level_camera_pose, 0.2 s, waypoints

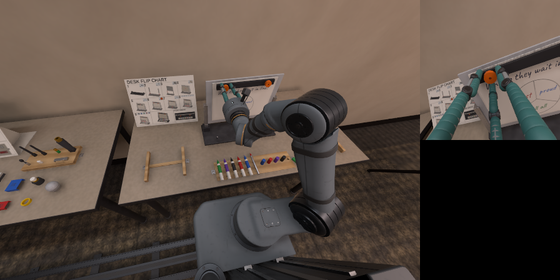R 77 398 618, -17 0 99, 92 -36 16, 38. Base. Camera 734, 0 79 61, 100 0 0
R519600404483500599592464516038 B500500500

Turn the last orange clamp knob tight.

R519600404483500599588455515045
